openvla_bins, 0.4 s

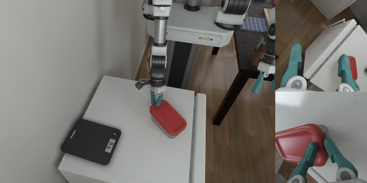R 82 48 888, -1 89 45, -58 -37 72, 13. L 434 -9 668, -1 91 42, -96 11 -27, 72. Camera 798, 1 -65 -76

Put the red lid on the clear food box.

125 133 140 114 137 121 0 128 128 128 128 128 128 255
